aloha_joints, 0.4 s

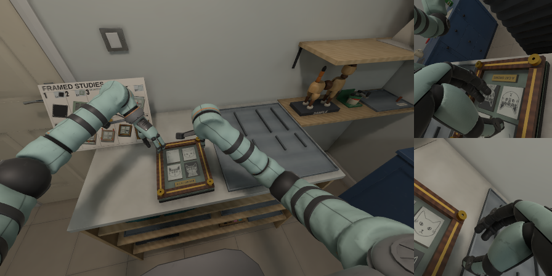R joints 45 17 -30 105 59 -135 102, 510 -88 152, 0 0 -100, 98 -18 0, 33, tips 12 16 104, 20 62 105, 5 62 106. L joints 70 31 -47 61 142 -118 -46, 509 92 154, 0 0 -100, 60 80 0, 34, tips 13 -16 104, 20 -63 105, 5 -63 106. Torso joints 311. Base. Head -12 42. Camera 106 -16 591, 68 -15 -72, -20 -98 1
[1.213, 0.539, -0.819, 1.072, 2.472, -2.062, -0.800, 0.42, 0.013, -0.016, 0.104, 0.020, -0.063, 0.105, 0.005, -0.063, 0.106, 0.792, 0.296, -0.527, 1.840, 1.027, -2.355, 1.789, 0.41, 0.012, 0.016, 0.104, 0.020, 0.062, 0.105, 0.005, 0.062, 0.106, 0.311, 0.000, 0.000, 0.000, -0.201, 0.742]

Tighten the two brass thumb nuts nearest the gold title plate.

[1.043, 0.679, -0.769, 1.436, 2.191, -1.680, -0.504, 0.43, 0.013, -0.016, 0.104, 0.020, -0.063, 0.105, 0.005, -0.063, 0.106, 0.739, 0.521, -0.530, 1.924, 1.204, -1.837, 1.025, 0.41, 0.012, 0.016, 0.104, 0.020, 0.062, 0.105, 0.005, 0.063, 0.105, 0.311, 0.000, 0.000, 0.000, -0.201, 0.741]
